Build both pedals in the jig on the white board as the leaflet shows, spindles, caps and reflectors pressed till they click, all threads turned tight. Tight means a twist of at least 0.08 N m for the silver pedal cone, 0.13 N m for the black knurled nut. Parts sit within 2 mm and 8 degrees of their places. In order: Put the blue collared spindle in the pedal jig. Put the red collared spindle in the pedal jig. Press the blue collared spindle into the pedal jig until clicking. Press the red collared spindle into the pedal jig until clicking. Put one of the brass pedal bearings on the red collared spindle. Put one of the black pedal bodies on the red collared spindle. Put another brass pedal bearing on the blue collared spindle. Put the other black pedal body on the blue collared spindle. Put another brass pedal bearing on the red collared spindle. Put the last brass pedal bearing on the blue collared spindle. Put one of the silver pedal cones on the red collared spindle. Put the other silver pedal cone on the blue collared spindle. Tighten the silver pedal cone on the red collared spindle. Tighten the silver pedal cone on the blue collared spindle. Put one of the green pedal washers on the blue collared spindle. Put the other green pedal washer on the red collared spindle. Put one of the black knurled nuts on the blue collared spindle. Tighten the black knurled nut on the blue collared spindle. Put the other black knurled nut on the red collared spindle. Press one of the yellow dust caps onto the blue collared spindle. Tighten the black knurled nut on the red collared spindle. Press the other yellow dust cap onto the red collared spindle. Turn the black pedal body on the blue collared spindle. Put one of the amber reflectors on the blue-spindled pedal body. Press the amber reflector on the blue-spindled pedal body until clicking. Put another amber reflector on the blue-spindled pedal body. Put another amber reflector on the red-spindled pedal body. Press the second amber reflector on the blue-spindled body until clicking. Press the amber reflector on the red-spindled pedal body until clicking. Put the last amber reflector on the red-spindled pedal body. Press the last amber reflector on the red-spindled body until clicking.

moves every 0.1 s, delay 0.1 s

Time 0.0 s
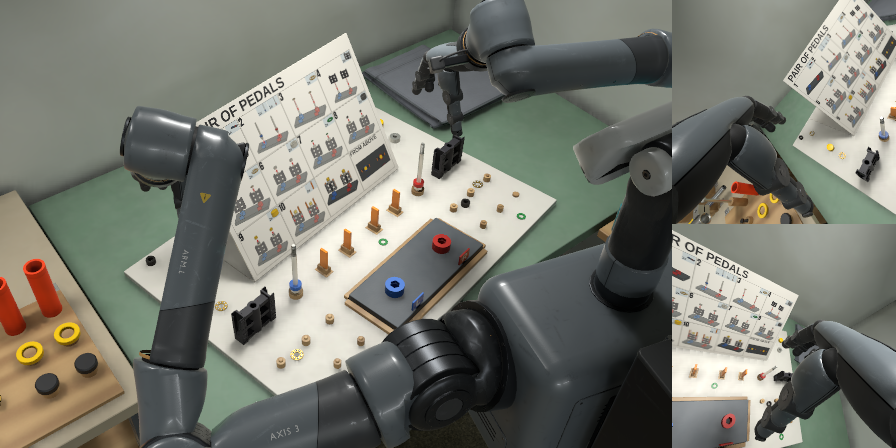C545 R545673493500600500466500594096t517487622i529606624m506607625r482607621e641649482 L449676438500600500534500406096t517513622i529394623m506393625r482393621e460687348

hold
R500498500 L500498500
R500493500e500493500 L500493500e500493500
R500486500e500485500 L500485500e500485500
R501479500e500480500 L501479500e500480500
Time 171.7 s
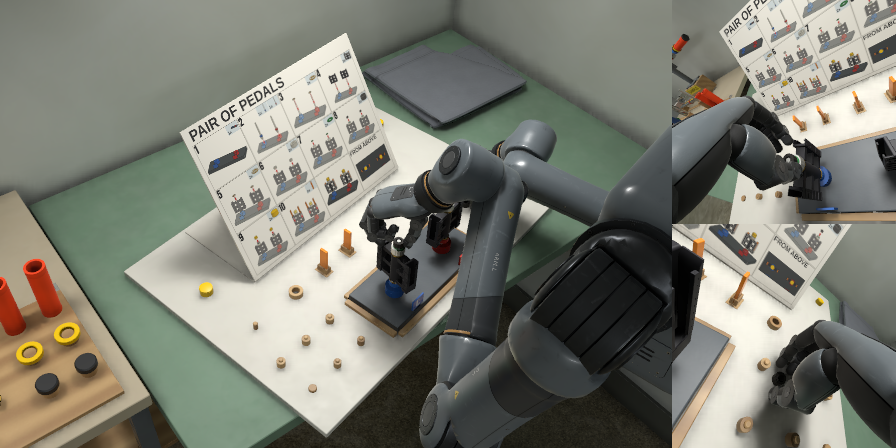C545 R570752524500600500437500578026t517525624i525568625m506568624r487540567e656715453 L527717465500600502592500462028t519478624i525434625m506434624r487460567e542712375

L522501477t497493499e510504482
L520500497t499497500
L509499522t500499500
L512500531t501500500
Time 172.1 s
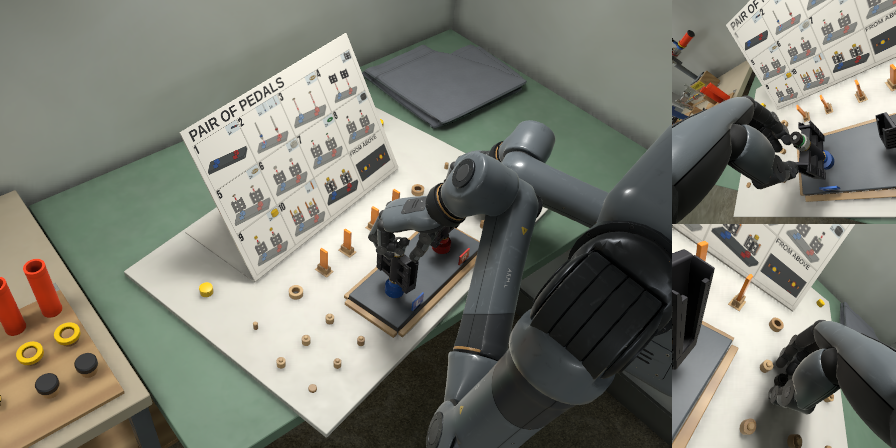C545 R569751523500600500437500578026t517526624i525568625m506568624r487540567e656714453 L531717459500600502593501463023t516472624i525432625m506434624r487460567e544713370

R501501503 L519501529
L497500522i500503499
R503500500 L473499513m500508499
L477499495m500503500
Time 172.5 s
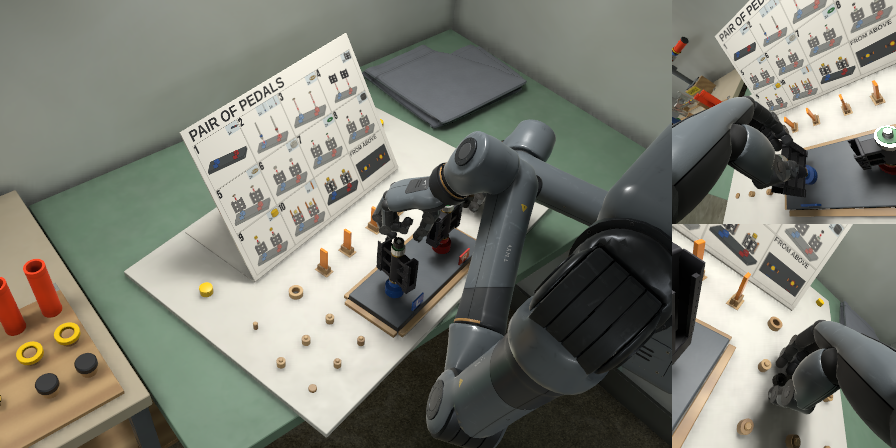C545 R570752524500600500437500578026t517526624i525568625m506568624r487540567e656714453 L532717470500600501593501462022t516472623i525435625m506433625r487460567e545712380

R498500499 L494500480i500499500e497502482
L493500480e496502480
L486500483e494500483
R499500499 L501500478t496496499
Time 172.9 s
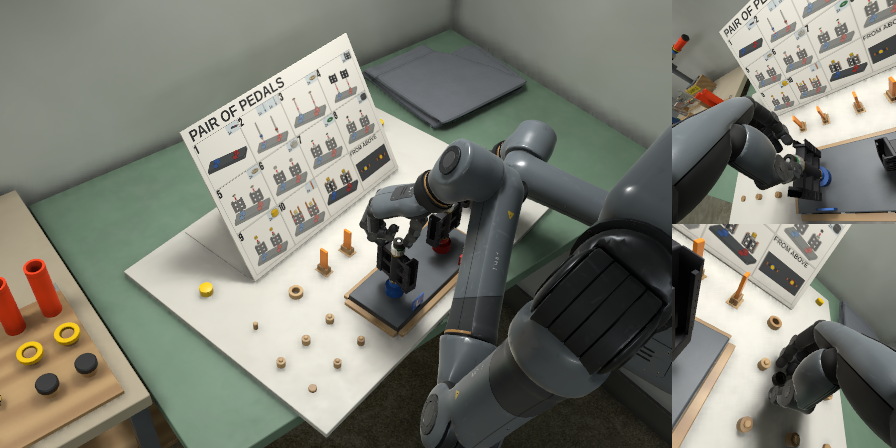C545 R570752524500600500437500578026t517526624i525568625m506568624r487540567e656714453 L527717465500600502592500462028t519479625i525434624m506434625r487460567e543712375

R497500499 L522501476t497492499
L520501497t499497500
R502500501 L509499522t501499500
L512499532
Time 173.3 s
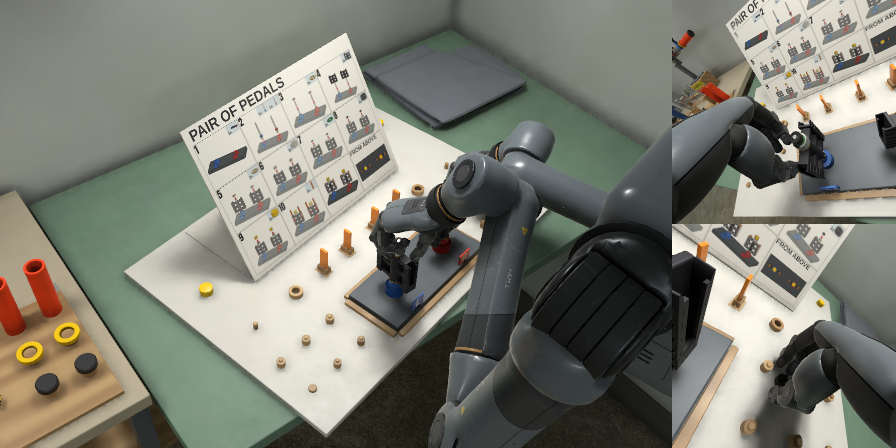C545 R569751523500600500437500578026t517526624i525568625m506568624r487540567e656714453 L531717459500600502593501463022t516472624i525432625m506434625r487460567e545713370

L518500530i500505499
L497500522t500501500m500502499
R502500500 L473500513i500501500m500507498e486495508
L477499495e489498494
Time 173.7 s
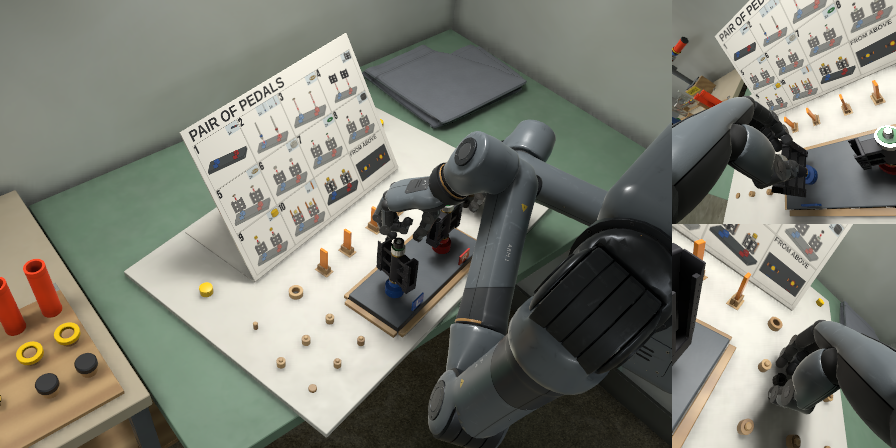C545 R570752524500600500437500578026t517526624i525568625m506568624r487540567e656714453 L532717470500600501593501462022t517472624i525434624m506433625r487460567e546712380

R498500499 L494500480e498502482
L494500480
L485500485
R499500499 L496500494t496496499
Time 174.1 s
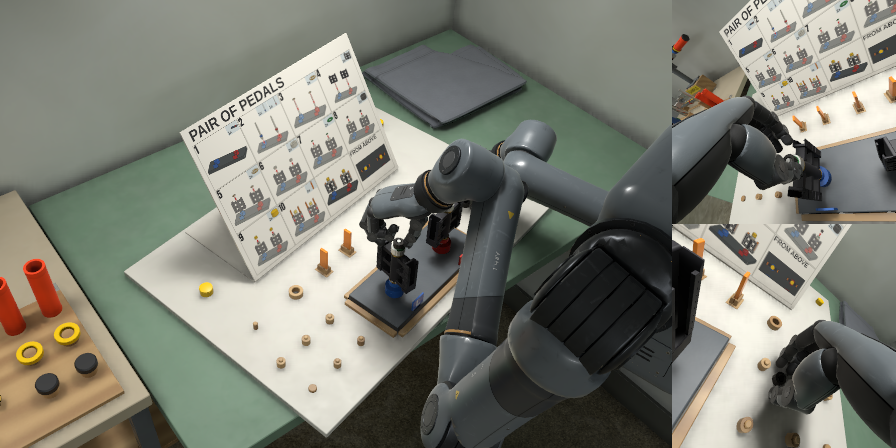C545 R570752524500600500437500578026t517526624i525568625m506568624r487540567e656714453 L527717465500600502592500462028t520478625i525434624m506434625r487460567e543712375

L513501502t497491499m500499500
L515500505t499492499
L508500504
R502500501 Lt501500500
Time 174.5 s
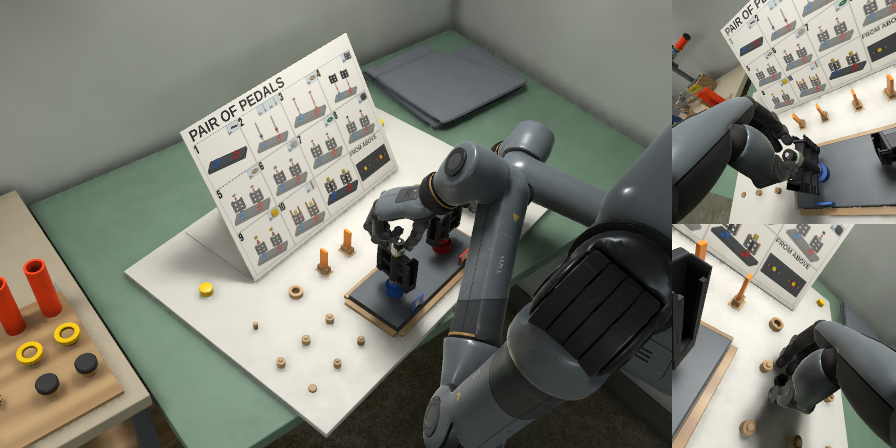C545 R569752524500600500437500578026t517525624i525568625m506568624r487540567e656714453 L530717465500600502593501462021t516471624i525434624m506434625r487460567e544712375

hold
L497500499t501502500
L486500497
L480499492
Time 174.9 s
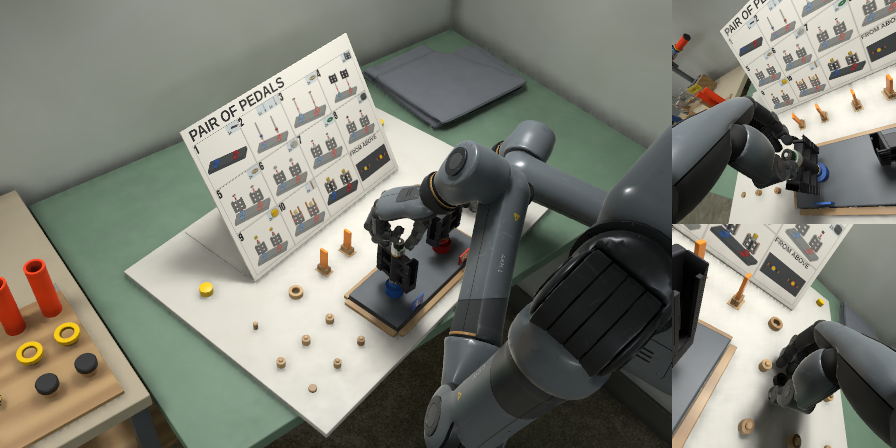C545 R569752524500600500437500578026t517526624i525568625m506568624r487540567e656714453 L529717465500600502592500462022t517472624i525434624m506433625r487460567e544712375

L500500482
L523500478t500494499e508504482
L521500497t500497500
L508500521t500499500
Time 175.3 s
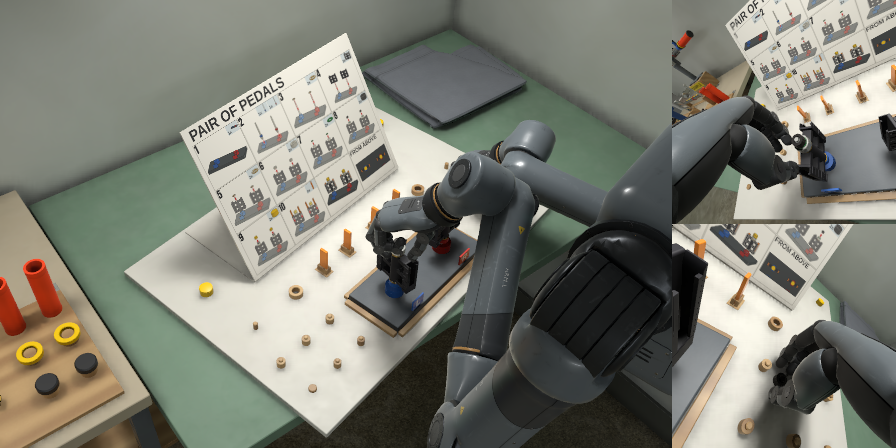C545 R569752524501600500437500578026t517526624i525568625m506568624r487540567e656714453 L532717458500600502593501462023t517473623i525433625m506433625r487460567e545713369

L512501532
L518501530
L497499522i500503499
L473499512i500501500m500508498
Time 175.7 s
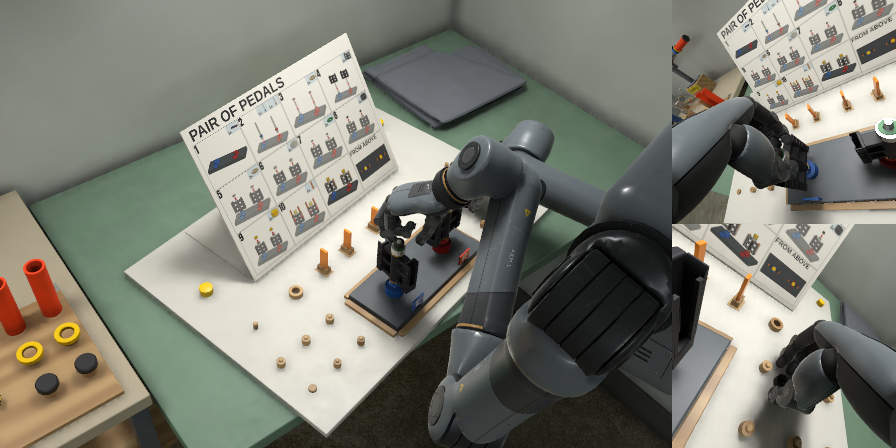C545 R569752524500600500437500578027t517525624i525568625m506568624r487540567e656714453 L535718469500600501593500462024t517472624i525434625m506429626r487460567e546712378

L476499495m500503499
L493500480m500501500
L494500480t500501500e496501481
R500500499 L485500485t495502500
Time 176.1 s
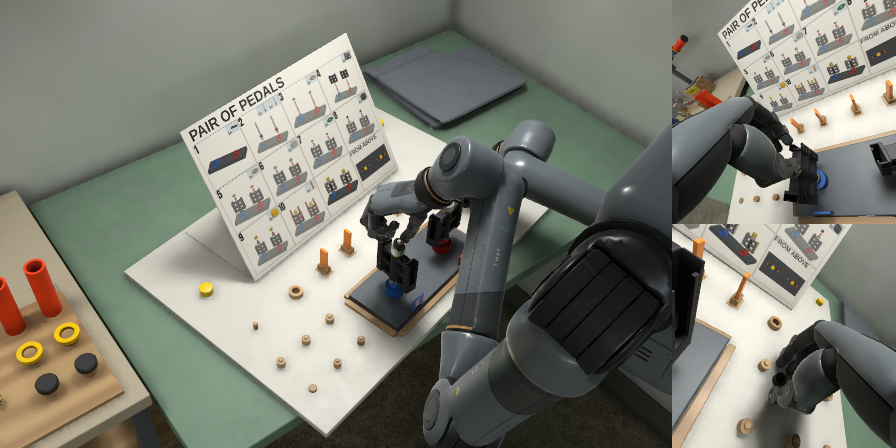C545 R569752524501600500437500578027t517525624i525568625m506568624r487540567e656714453 L529717467501600502592500462020t523471623i525434625m506434624r487460567e544712377

L495501492t493501500
R497500498 L510502496t488496499
L512502498t488494499
Lt496496499
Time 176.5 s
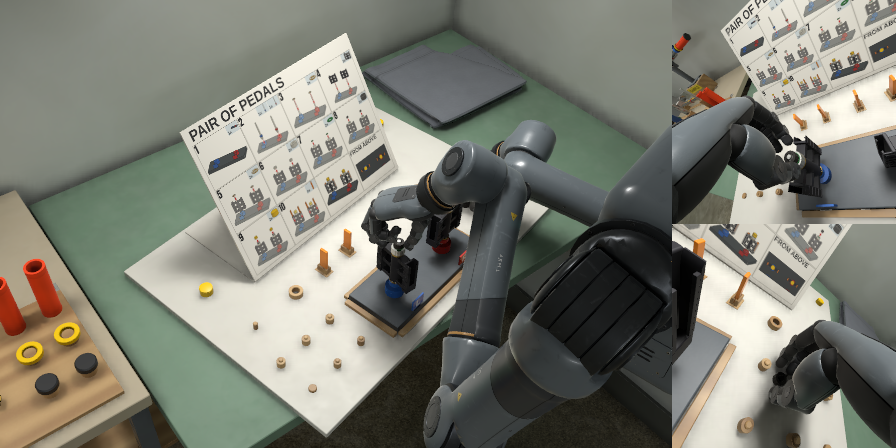C545 R569752524501600500437500578026t517526624i525568625m506568624r487540567e656714453 L529717464500600502593500462023t516474624i525434625m506434625r487460567e544712375

L503500502t501499500
R502500501 Lt503500500
L500500501
R501500500 L500500501
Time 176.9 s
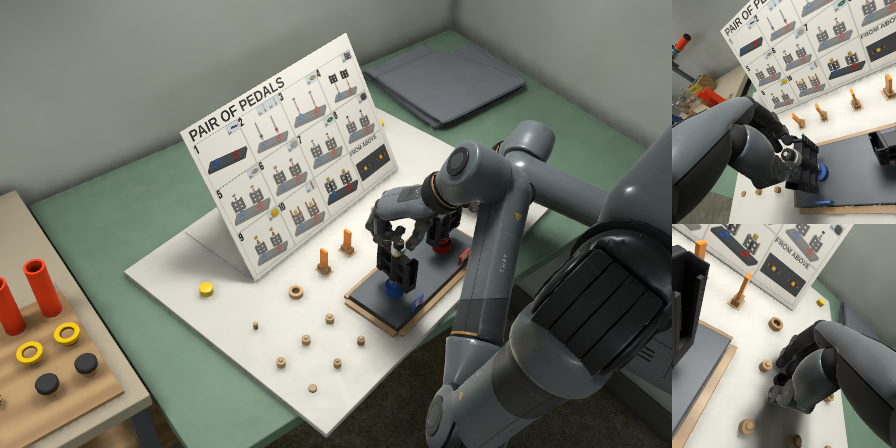C545 R569752524500600500437500578026t517526624i525568625m506568624r487540567e656714453 L530717465500600502593501462021t516472623i525434625m506434625r487460567e544712375

Rt499499500 Lt501496500i500505500m500505500
hold
Lt500496500i500505500m500505500
L500500499t500496500i500505500m500505500
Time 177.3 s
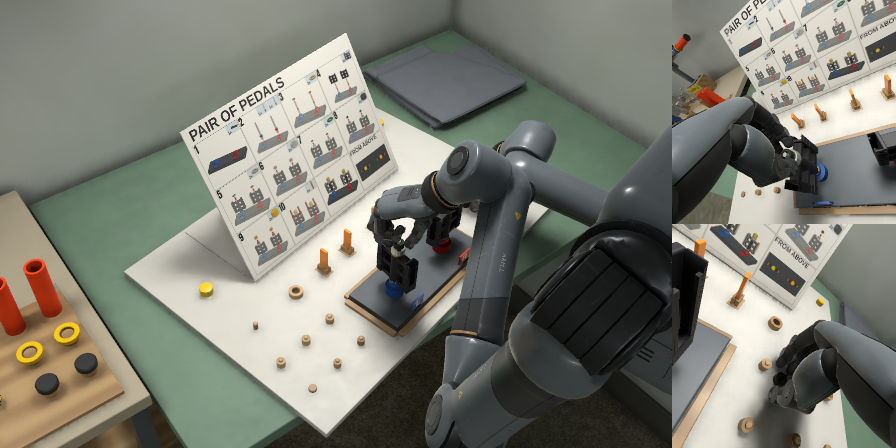C545 R569752524500600500437500578026t517525624i525568625m506568624r487540567e656714453 L531717465500600502593500462014t517469623i525439625m506438625r487460567e545712376

R499500500 Lt500499500i500505500m500501500
Lt500501500i499506500
Lt501489497i500505498m500506497r500500499
Rt501500500 Lt502480493i499509496m500511495r500500497
Rt501501500 L500501499t503475490i499511494m500513494
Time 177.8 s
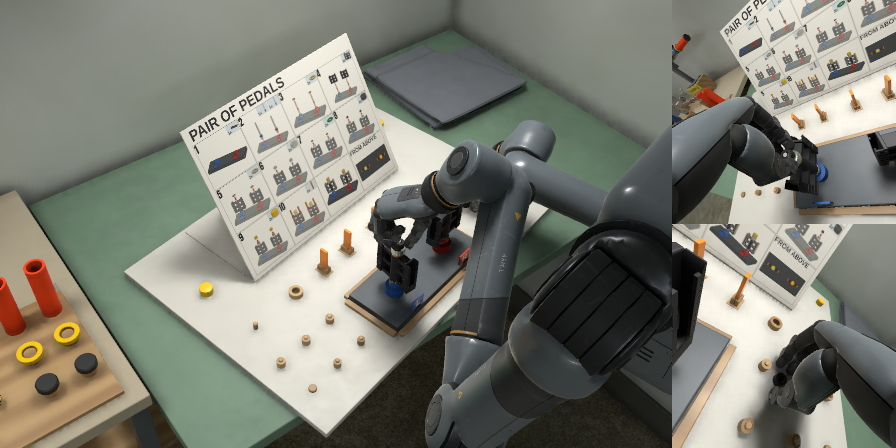C545 R569752524500600500437500578027t516525624i525568625m506568624r487540567e656714453 L530717465500600502593501462010t517468623i524442625m506440625r487460567e544712375

L500502500t502479493i499510496m500510496r500500497
L500502500500504500500t502480493r500500497
L500502500500512499500t502479492i499511496m500510495r500500497
L499502500500518499500t503476490i499513495m500512494r500500497
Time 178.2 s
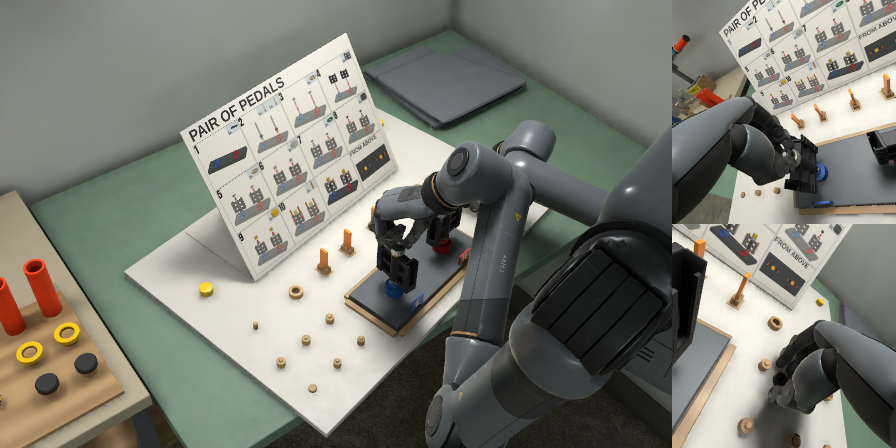C545 R569752524500600500437500578026t517526624i525568625m506568624r487540567e656714453 L531717465500600502592501460008t517466623i524442624m506441624r487460563e544712375

L499502500500520499500t503473489i499514494m500513494r500500497
L500501500500521500500t502472488i499515494m500513494
L500501501500521500500r500499497e485495483
L500502501500520499500
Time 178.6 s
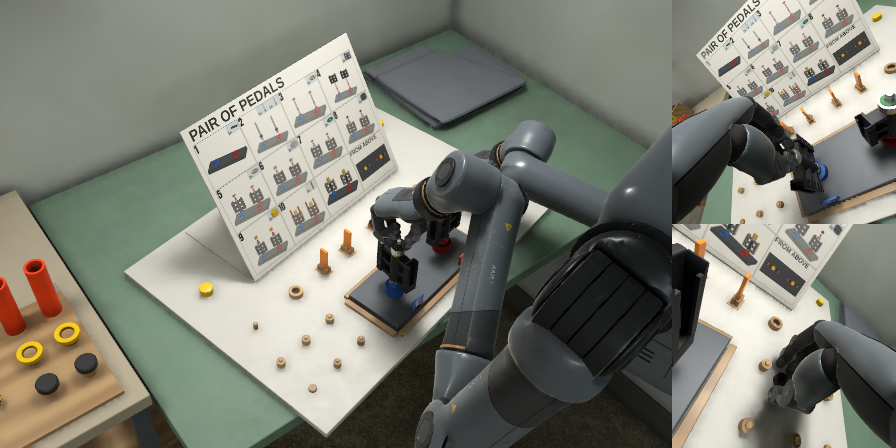C545 R569752524500600500437500578026t517526624i525568625m506568624r487540567e656714453 L531717465500600501577501436007t518466623i524442624m506442624r487460559e540711368

L500501500500520499500
L500501501500521499500r500499499
L500502501500521499500
L500501501500518499500
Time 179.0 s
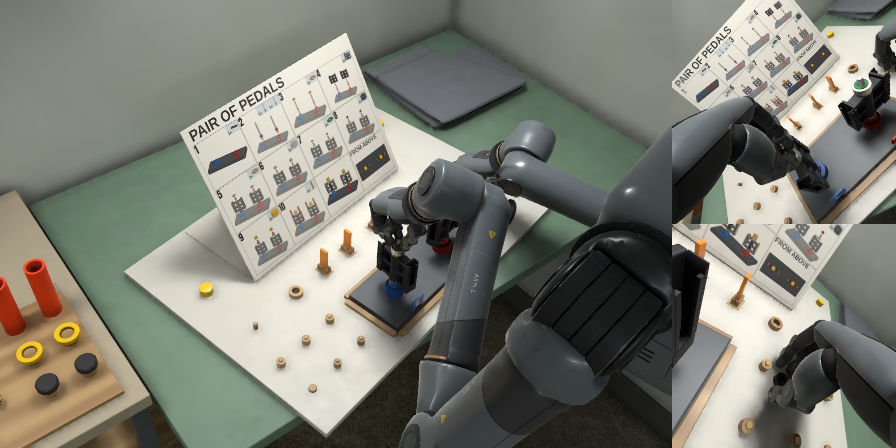C545 R569752524500600500437500578026t517526624i525568625m506568624r487540567e656714453 L531718465501600501555500417007t519466623i525442625m506442624r487458557e534709363

L500501501500512499500t499472487r500499500
L500501501500508499500
L500501501500507499500
L500501501500508500500
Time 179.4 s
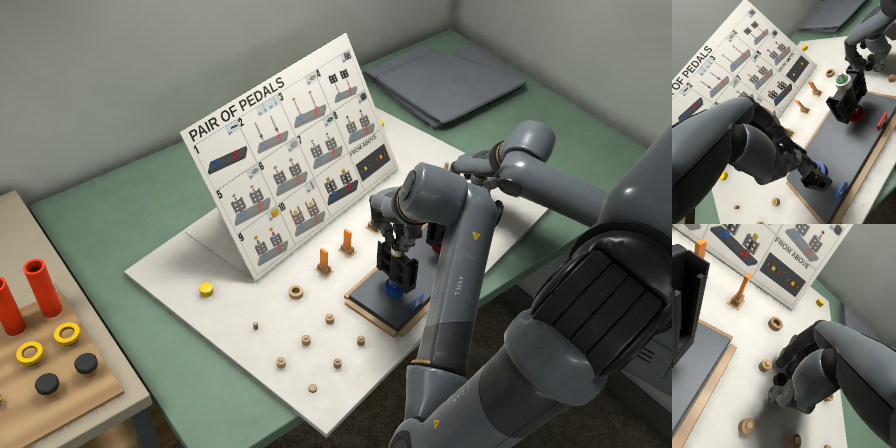C545 R569752524500600500437500578026t517526624i525568625m506568624r487540567e656714453 L531718464501600501538500408007t520466623i525442625m506443624r486457557e531707360

L500501501500507500500
L500501501500510499500t498472487
L500501501500515499500
L500501501500516499500
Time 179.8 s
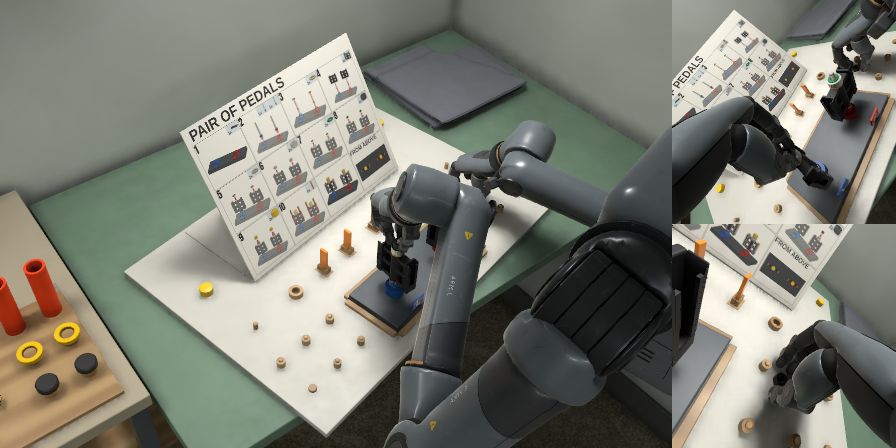C545 R569752524500600500437500578026t517526624i525568625m506568624r487540567e656714453 L531718464501600500527500404007t519466623i525442625m506443624r486457557e529706359

L500501501500513499500
L500501501500509499500t497472488i499516493m500511494
L500501501500507500500
L500501501500507500500
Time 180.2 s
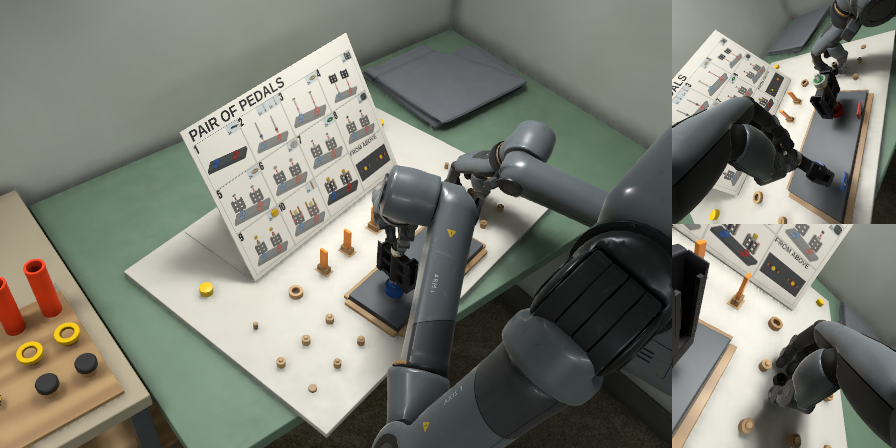C545 R569752524500600500437500578026t517526624i525568625m506568624r487540567e656714453 L531718464502600500509500400007t519466623i525442625m506442624r486457557e526703357

L500501501500507499500
L499501501500507499500
L499500501500507499500
L499500501500507500500
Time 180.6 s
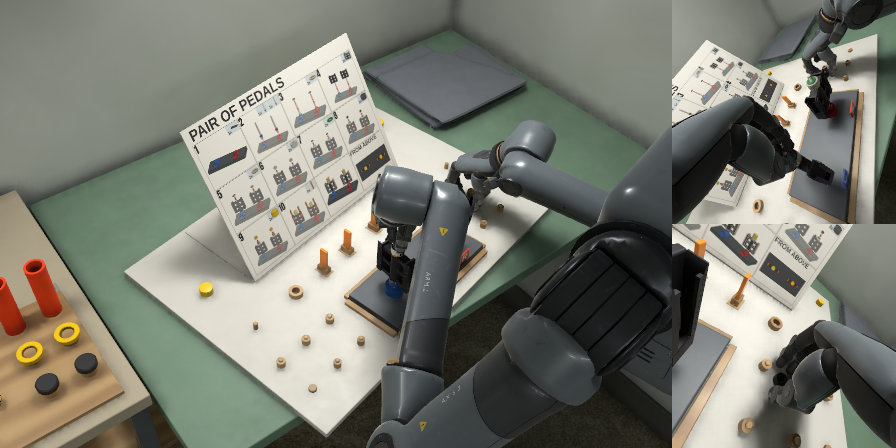C545 R569752524500600500437500578026t517526624i525568625m506568624r487540567e656714453 L531718464502600501499501400007t517466623i524442624m506442624r486457557e524702357

L499500501500507500500
L499500501500507499500
L499500501500507499500
L499500501500510500500
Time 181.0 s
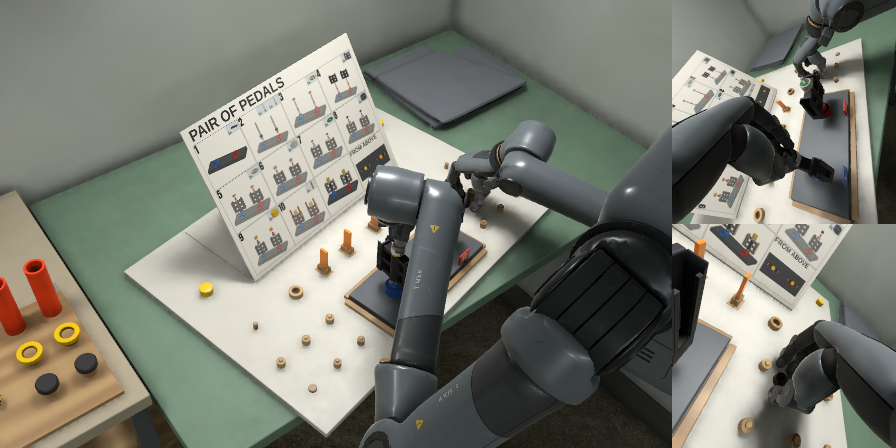C545 R569752524500600500437500578026t517526624i525568625m506568624r487540567e656714453 L531718464502600501489501401007t516466623i524442624m506442624r486457557e522701356

L499500501499515500500
L499500502499515499500
L499500502500508499500
hold
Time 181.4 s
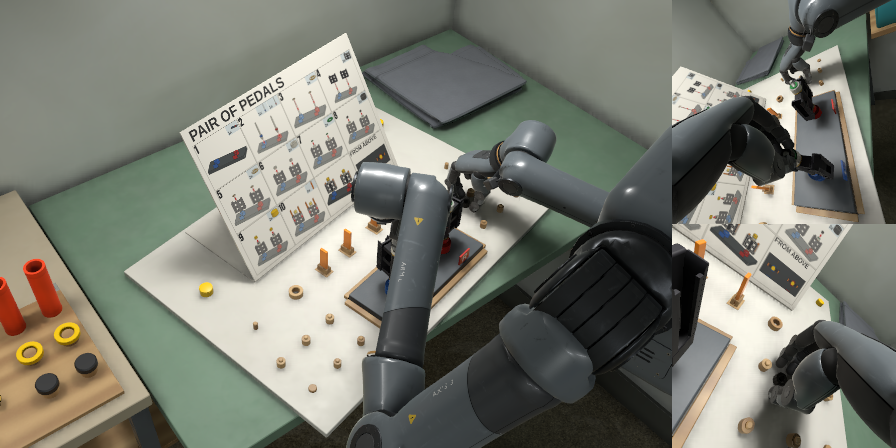C545 R569752524500600500437500578026t517526624i525568625m506568624r487540567e656714453 L531718464502600499472500404007t517466623i524442624m506442624r486457557e519698358

hold
hold
R500501500
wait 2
Rt500503500i500498500m500498500 L500499501t499478491i499511495m500509496
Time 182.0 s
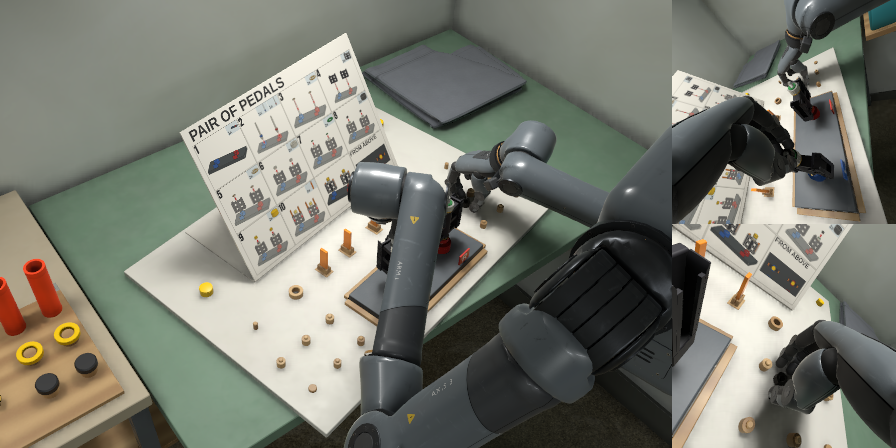C545 R569752524500600500437500578026t517526624i525568625m506568624r487540567e656714453 L531718464502600500470500404007t517466623i524442624m506442624r486457557e519698357

Rt500505500i500495500m500495500 Lt499492498i500504499m500503499
L500498501t500501500i500499500m500499500
R500501501t500505500i500495500m500495500 Lt500501500i500499500
Rt500505500i500495500m500495500 L500497501t500502500i500499500m500498500
Rt500506500i500495500m500495500 L499494501t499502500i500498500m500498500
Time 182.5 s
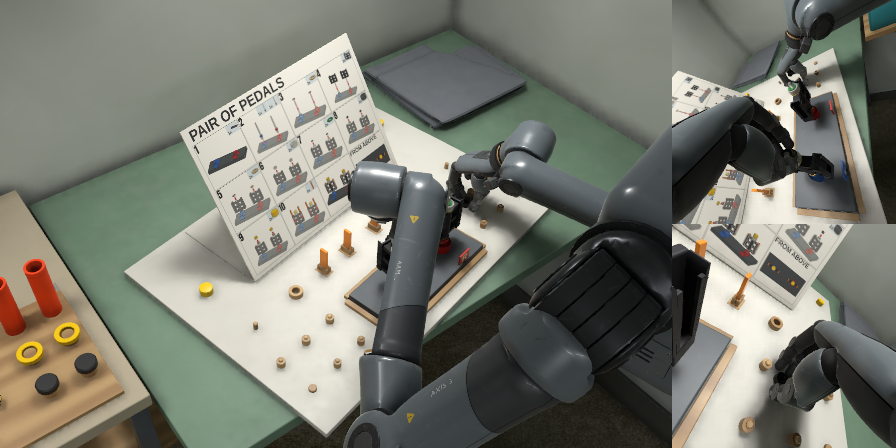C545 R569752524500600500437500578018t517529624i525563625m506563624r487540567e656714453 L531718464502600500470500405011t518468623i525440624m506441624r486457557e519698358

Rt500507499i500495500m500495500 L495485501501497501500t499505500i501495500m500494500r500501502
Rt500504499i500495500m500499500 L488480501501493502500t499509500i501489500m500489500r500501505
Rt500505499i500499500m500499500 L475490501500490501500m500491500r500502506
Rt500509498i500498499m500497499r500500498 L462504502500488500500r500502506
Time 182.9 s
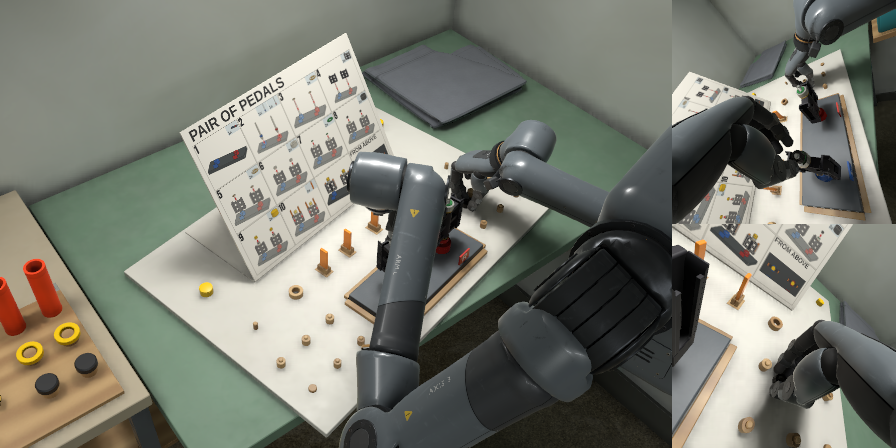C545 R569752524500600500437500578012t517530624i524558625m506559625r487540567e656714453 L528712465501600501475501403023t517474624i525435624m506434624r487458559e517697358

Rt501512497i500497498m500496498r500500497 L454512502500488500500r500501505
Rm500496498r500500497 L451513502500488500500
Rt501512497i500496499m500495498r500500497 L451513502500489501500r500500502
Rr500500497 L451513502500489501500
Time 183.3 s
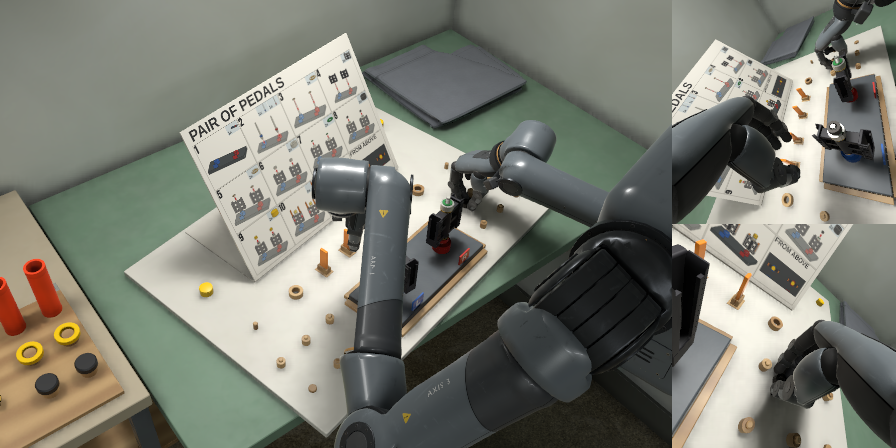C545 R569752524500600500437500578010t517532624i525558624m506559625r487540564e656714453 L510715466501600501492501400033t516478623i526429624m506429624r487460566e516696357

R500497501r500500497 L451514501500489501500
R500493501 L451514502500489500500
R500487500t501510497i500495498r500500497 L451514502500489500500
R500482500 L451513501501489501500
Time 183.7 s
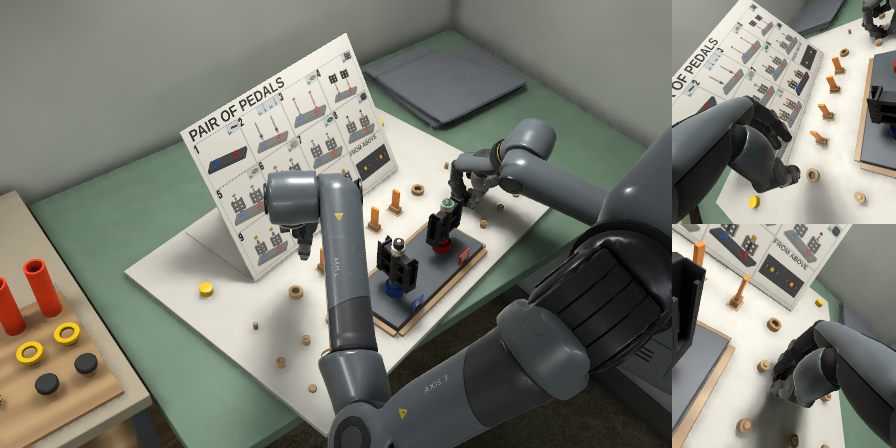C545 R569750524500600500437500578010t517533624i525559625m506559625r487540561e656714453 L489722467501600500508500400033t516478623i526429624m506429624r487460566e514694359

R500476500 L451513501501489501500
R500474500r500501498 L452513501500489501500
R499483500 L452513502500489501500
R499494500 L453514502500489501500
